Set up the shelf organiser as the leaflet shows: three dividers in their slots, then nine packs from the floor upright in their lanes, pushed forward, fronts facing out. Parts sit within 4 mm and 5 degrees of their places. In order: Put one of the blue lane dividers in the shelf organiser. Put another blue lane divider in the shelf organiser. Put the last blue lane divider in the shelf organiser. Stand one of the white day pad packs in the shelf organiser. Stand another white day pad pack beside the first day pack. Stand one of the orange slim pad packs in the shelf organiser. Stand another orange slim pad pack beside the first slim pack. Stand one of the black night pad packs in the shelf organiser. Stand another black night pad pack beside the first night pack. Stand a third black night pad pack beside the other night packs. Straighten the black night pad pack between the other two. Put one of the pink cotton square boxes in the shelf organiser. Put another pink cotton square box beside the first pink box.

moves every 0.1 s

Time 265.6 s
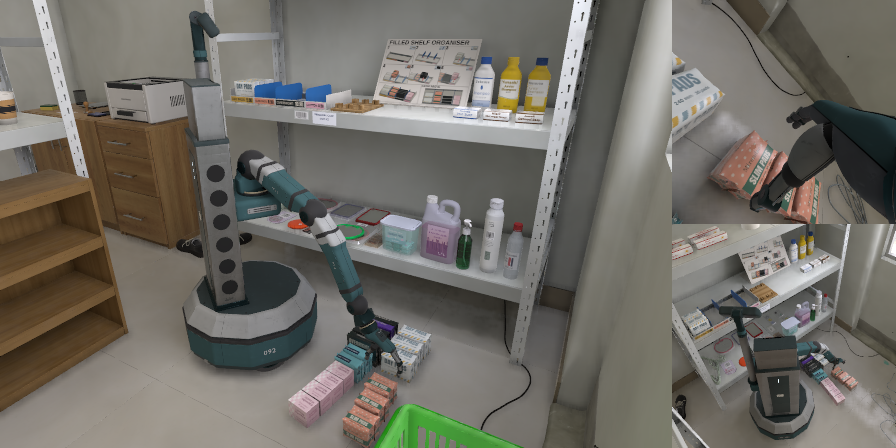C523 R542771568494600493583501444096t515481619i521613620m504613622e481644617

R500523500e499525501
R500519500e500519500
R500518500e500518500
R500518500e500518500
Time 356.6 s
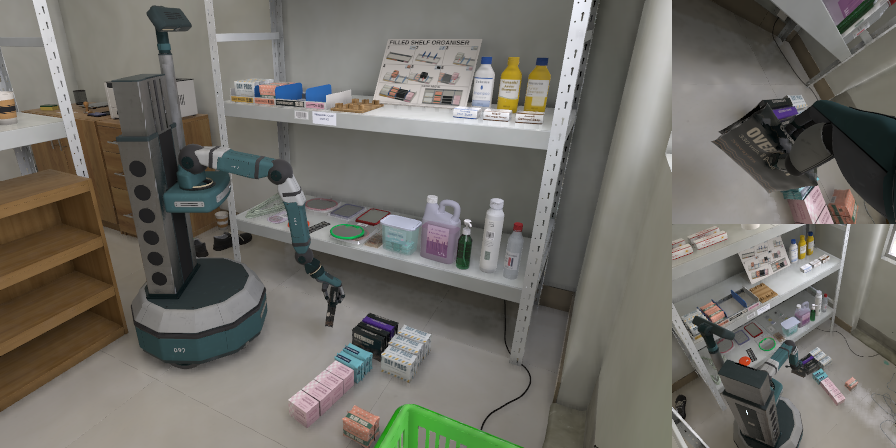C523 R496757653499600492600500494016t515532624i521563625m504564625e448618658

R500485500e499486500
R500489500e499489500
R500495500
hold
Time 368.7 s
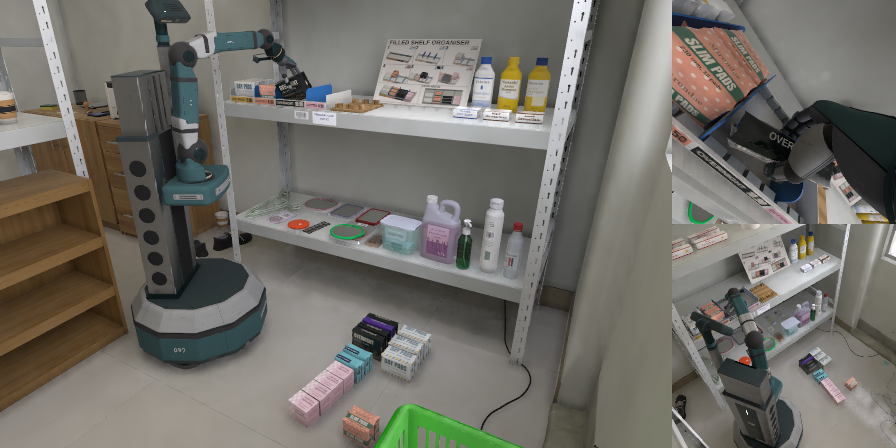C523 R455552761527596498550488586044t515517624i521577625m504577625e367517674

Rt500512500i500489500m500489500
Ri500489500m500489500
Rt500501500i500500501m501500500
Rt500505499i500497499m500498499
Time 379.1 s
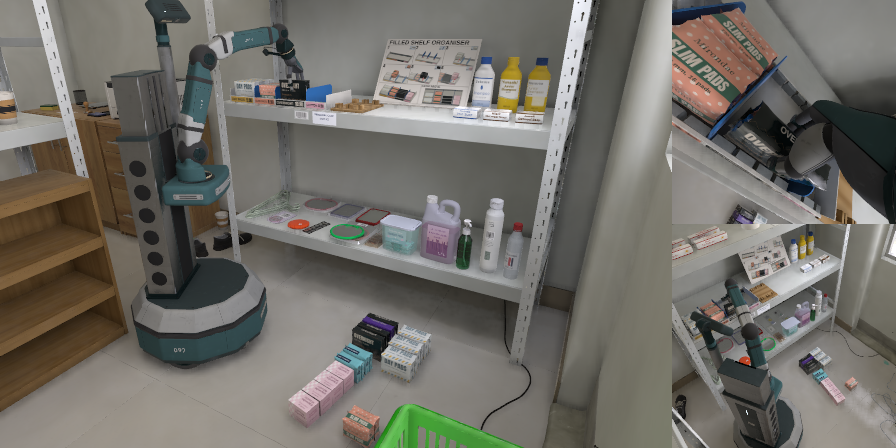C523 R456556760499598478555519581025t515527624i521566625m504567625e381520687

Rt500508498m500496498
R500498500i500495499m500497499
R499496500m500498500
R498497499
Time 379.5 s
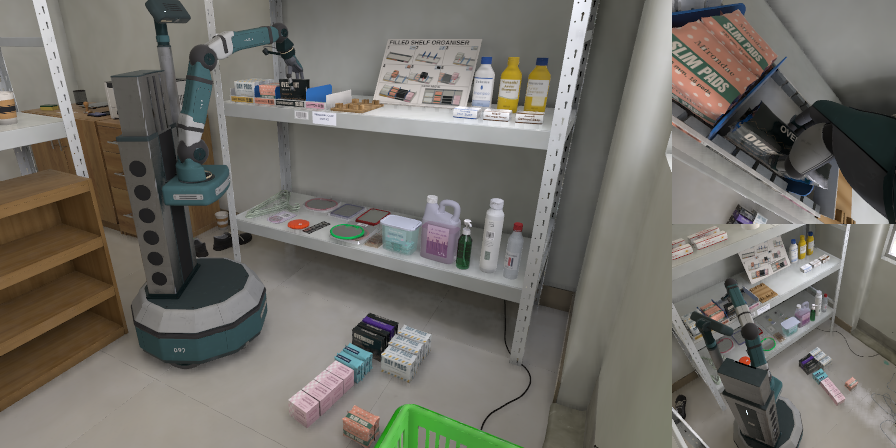C523 R456555760499597478555519581019t515530623i521564625m504565625e381520687

R497499499500499500500
R497501499t500502500
R498503500i500498500
Rt500499500i500501500m500501500
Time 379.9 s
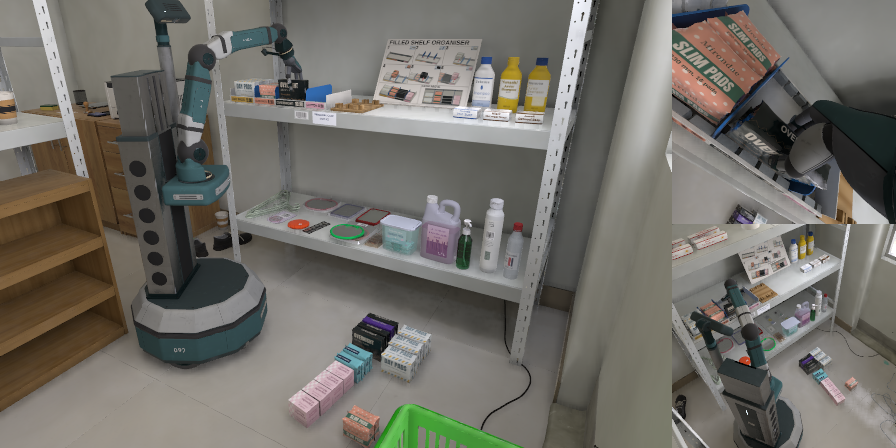C523 R455556760500597478555519582020t515529624i521564625m504565625e380519686

Rt500494500i500506500m500506500
Rt500489500i500511500m500510500
Rt500489500i500511500m500510500
hold
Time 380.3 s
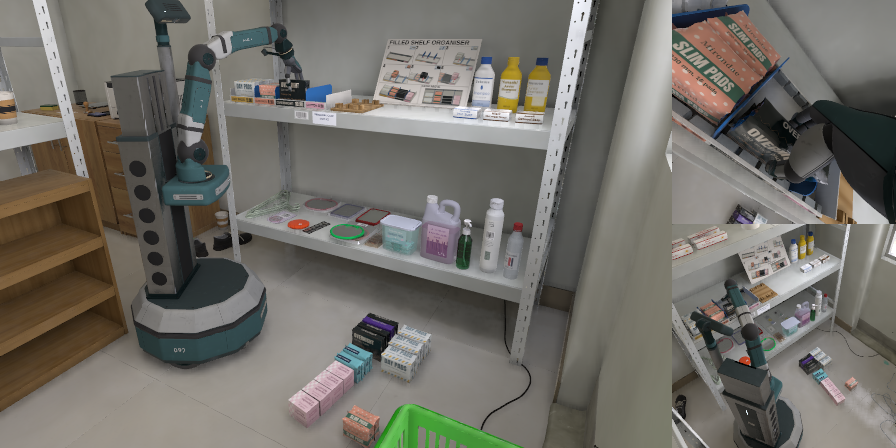C523 R455556760500597478555519582041t515519624i521575625m504575625e380519686

Ri500503500
hold
hold
hold
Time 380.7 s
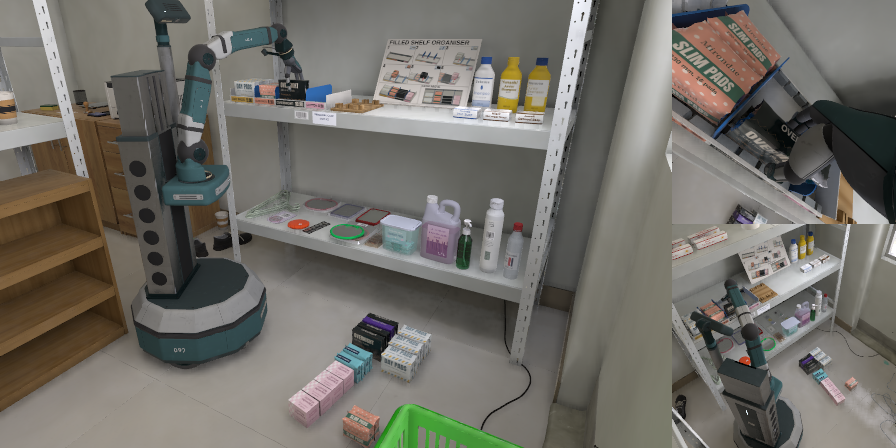C523 R455556760500597478555519581045t515517624i521577625m504577625e380519686

hold
hold
hold
hold
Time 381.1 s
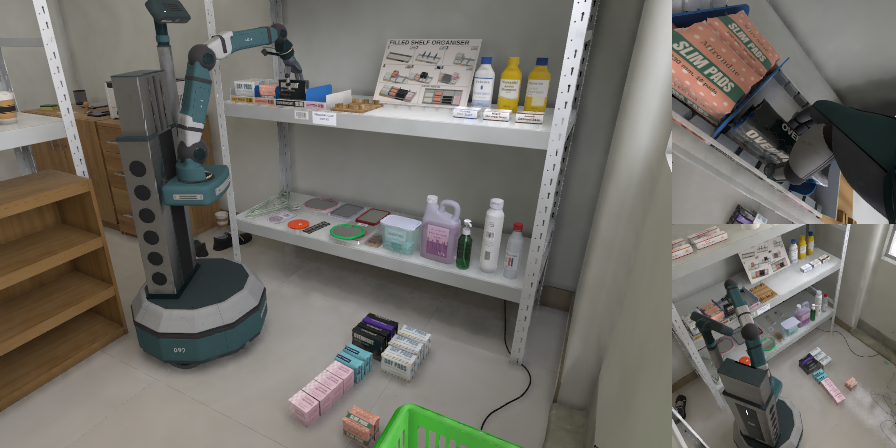C523 R455556760500597478555519581045t515517624i521577625m504577625e380519686

R500497500t500498500i500503500m500503500
R500492500
R500485501
R500479502
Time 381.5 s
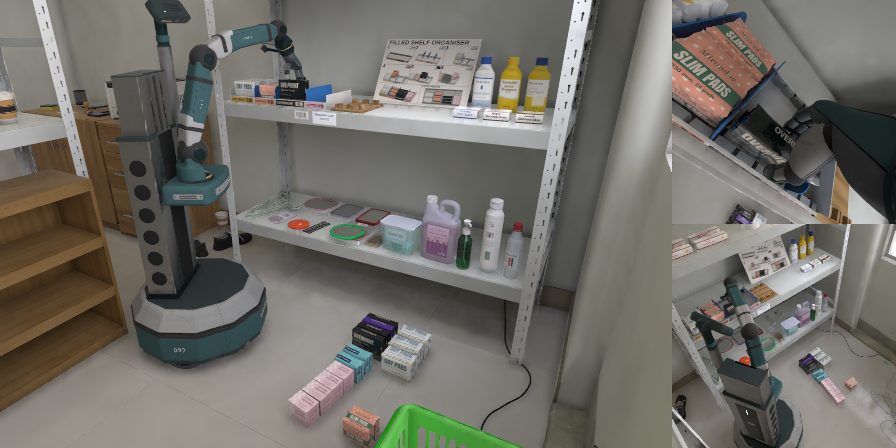C523 R455551760500597478555519582049t515515624i521579625m504579625e381520687

R500473502
R500470501
R500475500
R500483500
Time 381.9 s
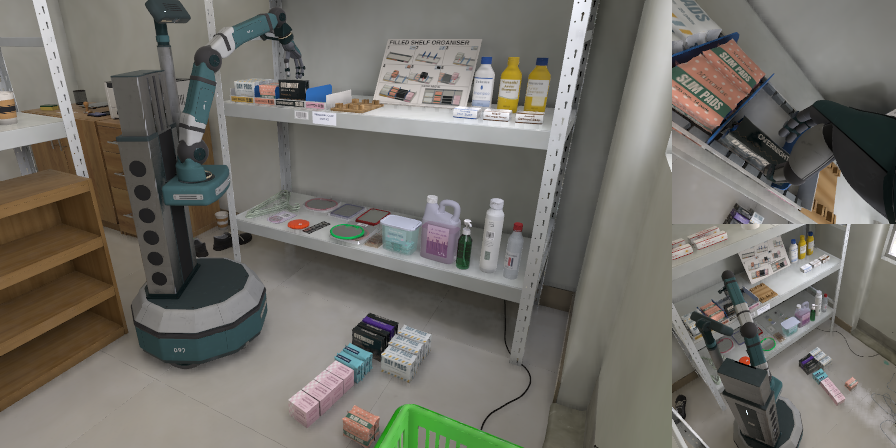C523 R455540761500598478555519582049t515515624i521579625m504580625e384521691

R500492500
hold
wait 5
R501499500
hold
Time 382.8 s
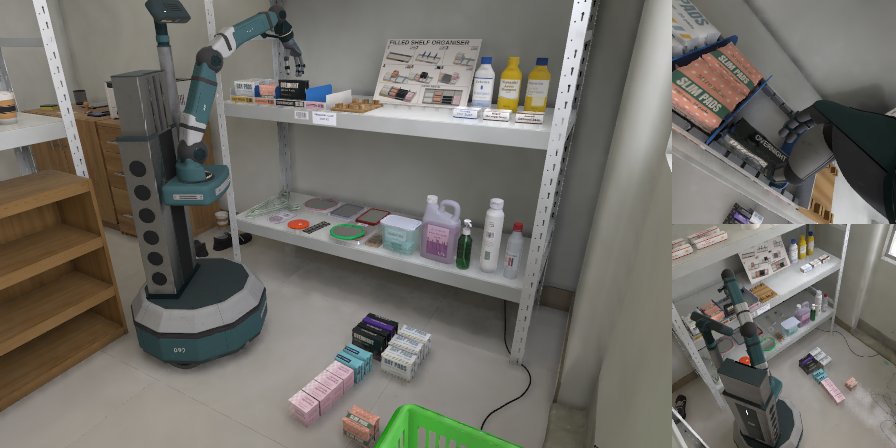C523 R455539761500597478555519582049t515515624i521579625m504580625e385522692

hold
hold
R505500493500502500500t501488500i500512500m500511500
R512500483501504499500t501476500i500523500m500523500
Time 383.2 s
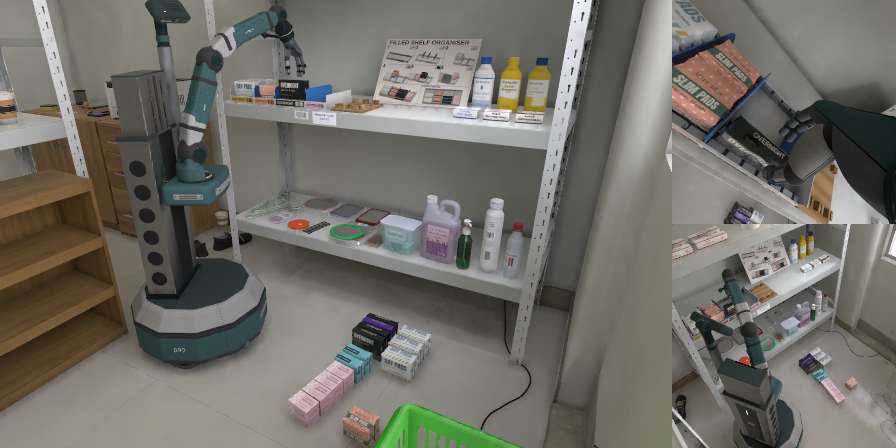C523 R457539759499598478556519580060t515510624i521585626m504585625e385522691

R521500467502509498500t501469496i500533494m500529497
R528499453503513497500t500469491i500535485m500536487
R533499443504516496500t500471484i500528482m500530483
R536499437505518494500t498479486
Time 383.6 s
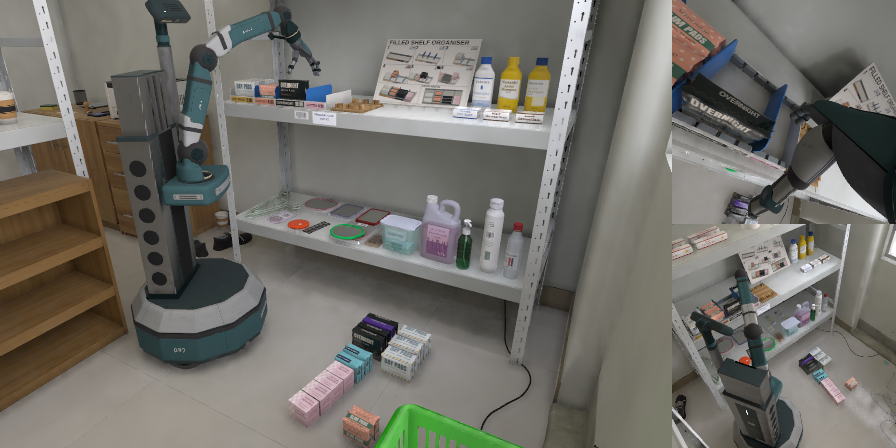C523 R469539740500599483572512568096t516474615i521625611m504625613e382519684

R534499432506519491500t500488491m500510493
R531499429506519489500t500493494i500503498
R527500427507520487500t501497496m500501499
R523503427507520486500t500499498
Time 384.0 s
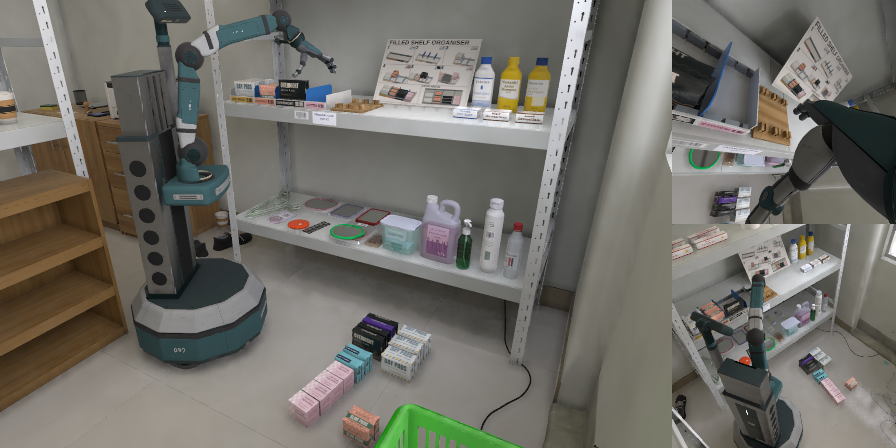C523 R481539712512599492589493545096t516464607i521630607m504630608e373517675

R517510428506520485500
R513519430505519486500
R510532436505518488500
R507543443505516491500
